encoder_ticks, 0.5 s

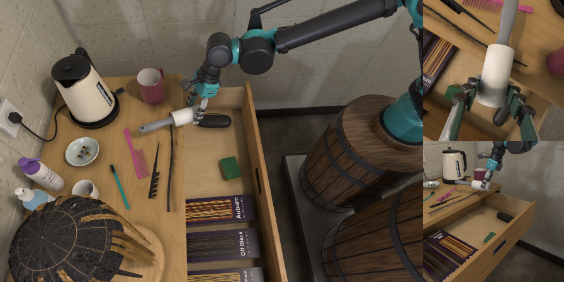R joints -83 38 120 11 71 153, 258 759 276, -14 34 -93, 95 32 -3, 50. Camera -279 744 1021, 49 -5 -87, -7 -100 1
1100,2478,3408,2171,2860,3790,50

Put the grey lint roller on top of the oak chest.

1086,2577,3314,2136,2847,3860,41
